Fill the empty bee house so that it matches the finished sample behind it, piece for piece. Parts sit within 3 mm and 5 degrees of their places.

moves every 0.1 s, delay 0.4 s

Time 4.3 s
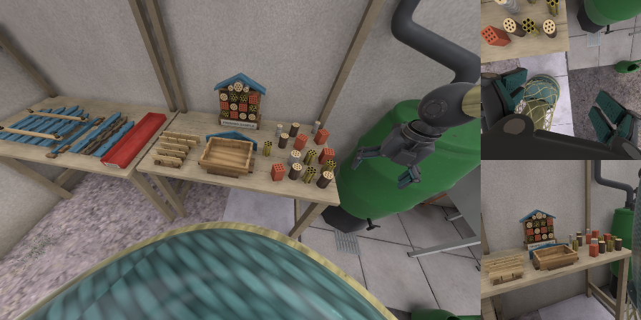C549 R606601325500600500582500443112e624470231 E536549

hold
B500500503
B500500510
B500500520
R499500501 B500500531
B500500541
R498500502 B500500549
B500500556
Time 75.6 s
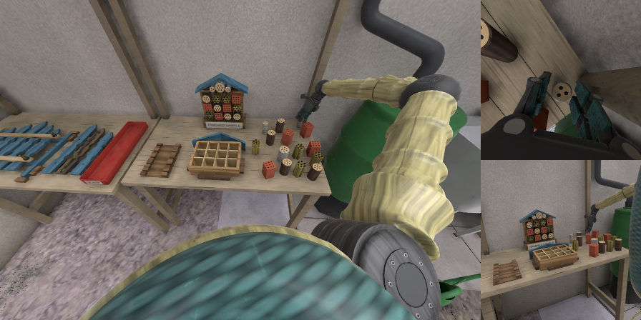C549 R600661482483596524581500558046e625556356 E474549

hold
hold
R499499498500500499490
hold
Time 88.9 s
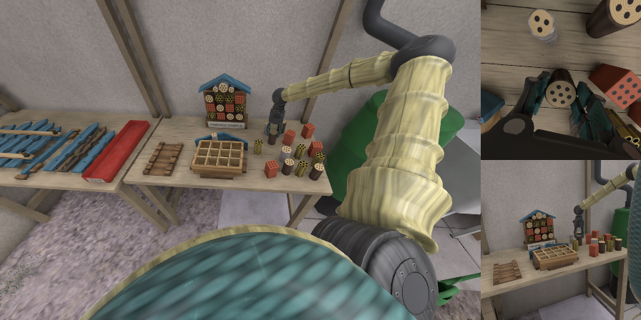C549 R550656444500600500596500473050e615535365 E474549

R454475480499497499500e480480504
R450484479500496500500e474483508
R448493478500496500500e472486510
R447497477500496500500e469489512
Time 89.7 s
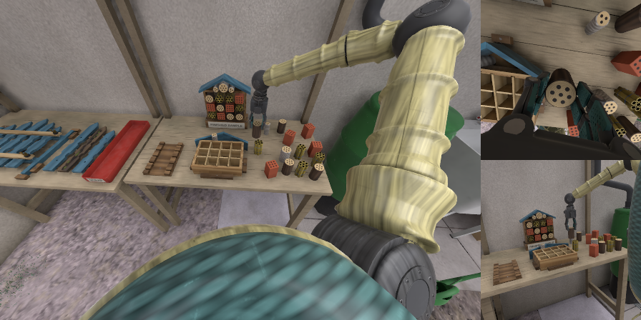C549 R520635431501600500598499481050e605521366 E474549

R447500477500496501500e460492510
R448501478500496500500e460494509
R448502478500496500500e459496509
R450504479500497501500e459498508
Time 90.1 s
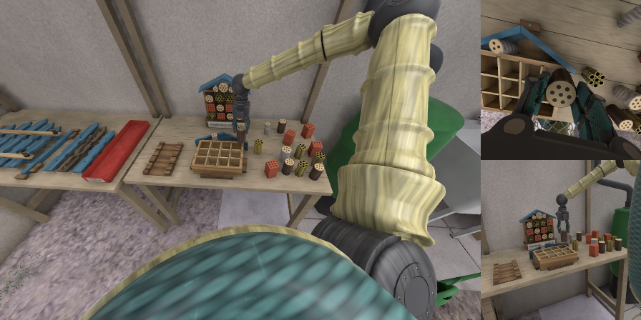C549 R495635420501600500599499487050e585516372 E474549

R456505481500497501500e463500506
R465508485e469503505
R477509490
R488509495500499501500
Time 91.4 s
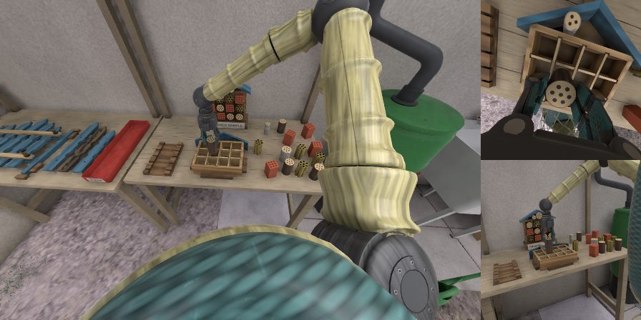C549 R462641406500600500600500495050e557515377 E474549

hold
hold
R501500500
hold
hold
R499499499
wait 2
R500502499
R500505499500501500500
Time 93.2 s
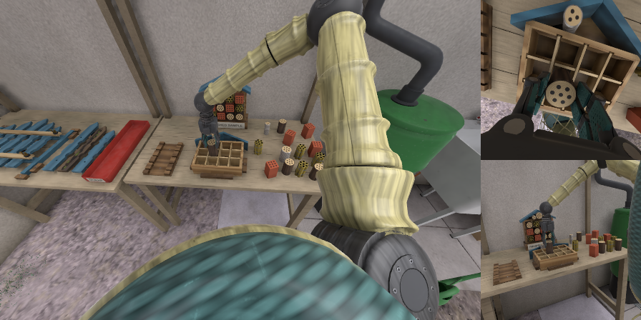C549 R462647406500600500600500494050e554518379 E474549

R499513500
R500509500
R501507500
R500504500
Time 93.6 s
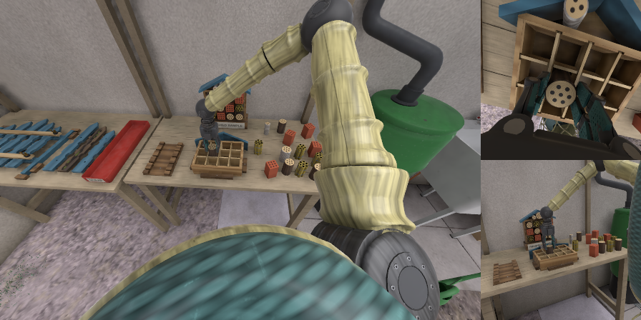C549 R462655406500600500600500494050e552522380 E474549

R500502499
hold
hold
hold
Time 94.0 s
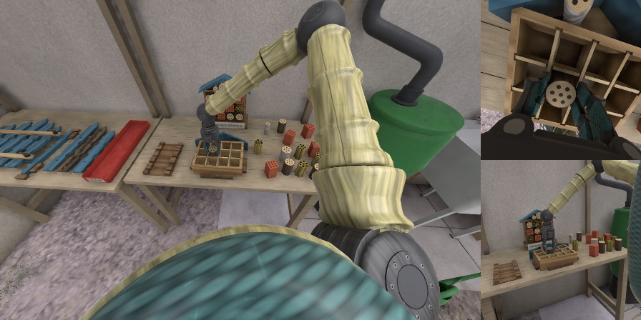C549 R462658406500600500600500494050e551523381 E474549

hold
R500500500500500499510
R500500500500500499509
hold
hold
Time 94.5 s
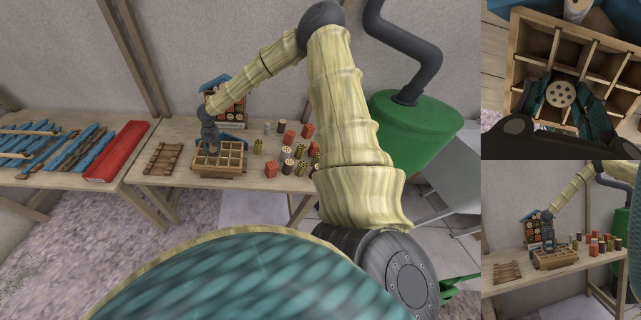C549 R462659406500600500600500494050e550523381 E474549

R499493500e505500500
R499483500
R504473498
R512466495500499500500
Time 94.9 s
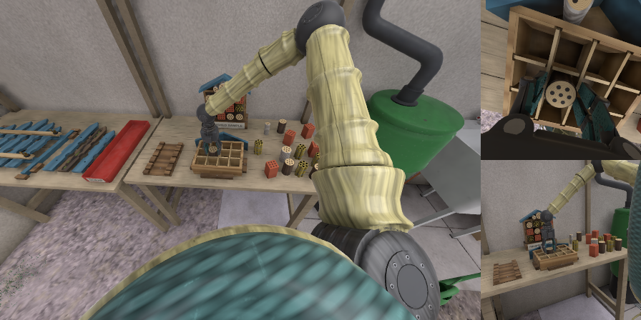C549 R462659406501600500600499494059e550523381 E474549

R525469491500497500507e535483489
R540482487500494500500
R550495485500493500500
R552500484500493500500e550496487
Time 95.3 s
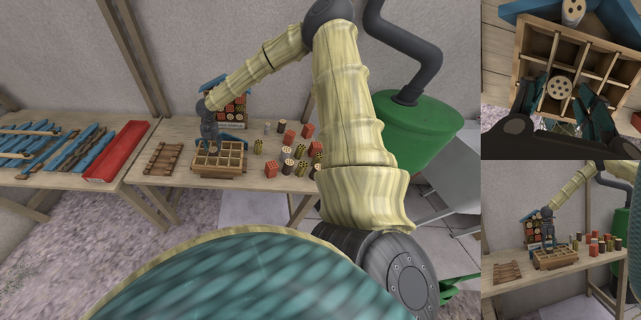C549 R463651405501600500600499494059e553520380 E474549

R551501482499493499500e551500487
R551502482499493499500e550502485
R551502484500493499500e550502483
R553503483500493499500e552505480
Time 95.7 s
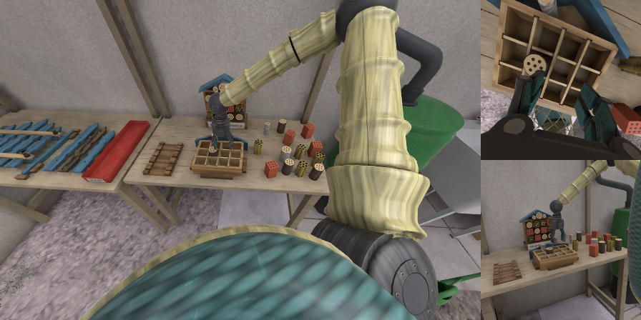C549 R481644400500600501600500502066e570514375 E474549

R552502483500493499500e552507478
R551503483500493499500e552510476
R551503483499492499500e551513474
R551505484499493499500e553516471
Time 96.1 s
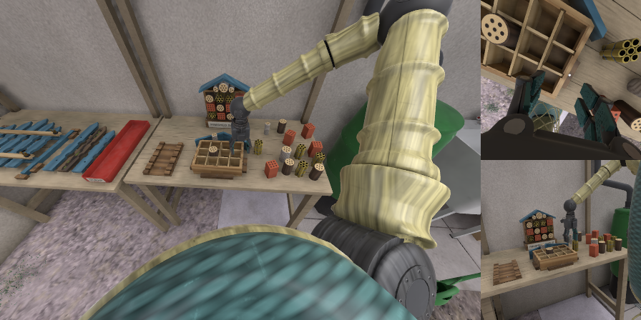C549 R503645393500600501599500513066e593515368 E474549

R546506486500494499500e547518472
R539509487500495499500e540519475
R528510490500496499500e527514482
R516510495e513509492
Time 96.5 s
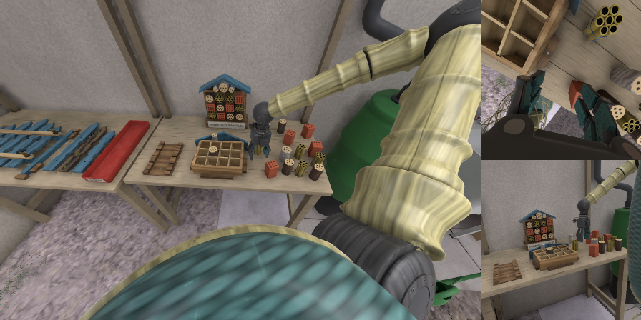C549 R525646386500600500597500524066e616519358 E474549

R507508498e503505499
hold
hold
R500499499
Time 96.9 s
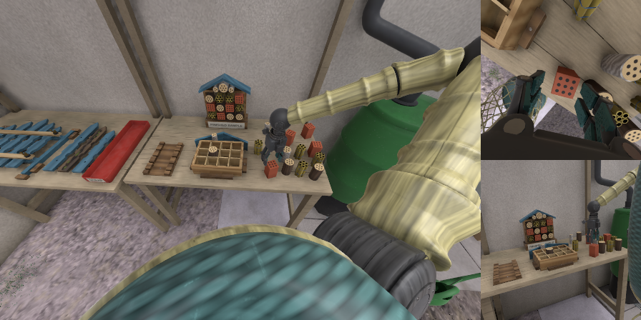C549 R539650381499600500595500530066e634527347 E474549

hold
hold
hold
hold
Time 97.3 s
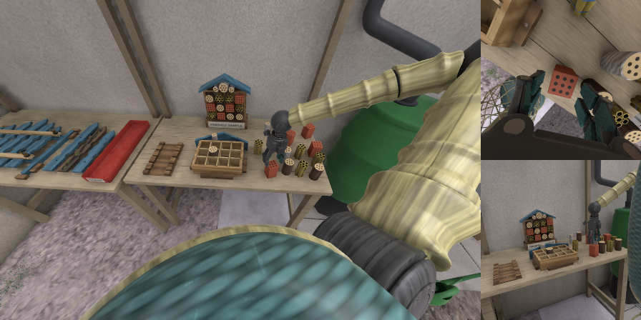C549 R541651381500600500595500530066e635528347 E474549

R501504501
R502510502500499500500
R502517501
R501521500e495507509
R500518500e496507508
R499512500e496505506
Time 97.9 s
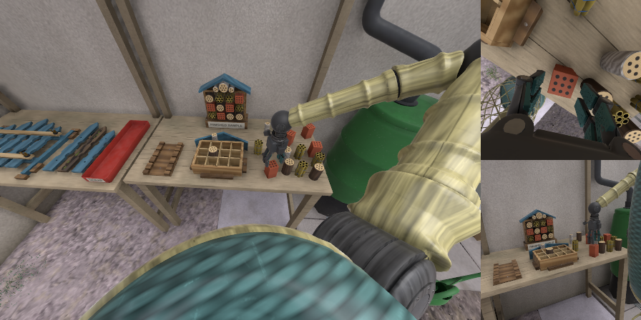C549 R541653381500600500595500531066e635529347 E474549

R499505499e498502503
Re501501500
hold
R500499500500500500477
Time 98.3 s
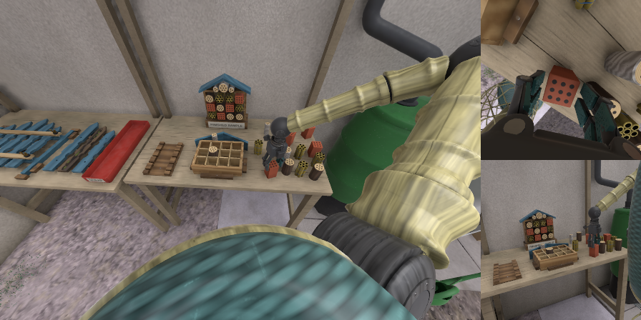C549 R542661381501600500595500531066e632531351 E474549

hold
hold
hold
hold
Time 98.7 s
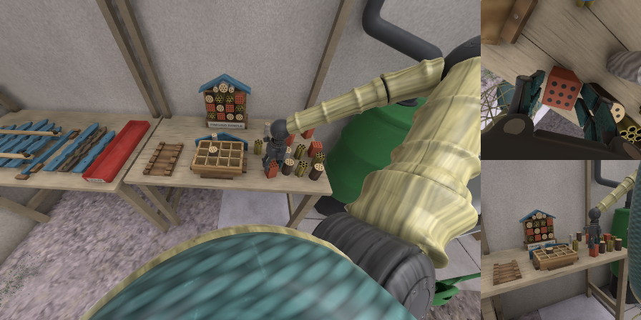C549 R541661381500600500595500531066e633532351 E474549

hold
R498489500
R496478500
R489465501500501500500e500484492
R480458501500502499500e492480497
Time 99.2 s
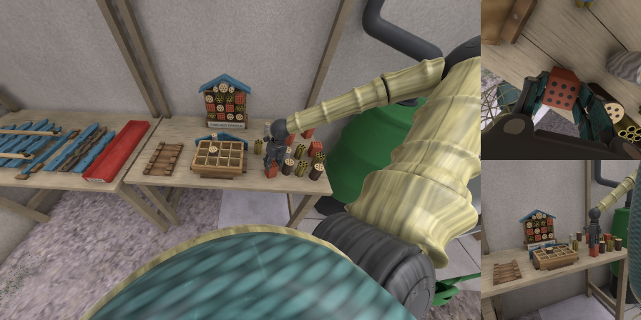C549 R542661382500600500595500531052e633532351 E474549

R469459503500504499500e479475506
R460466504500505500500e468472513
R453474505500506500500e459473519
R451481506500507500500
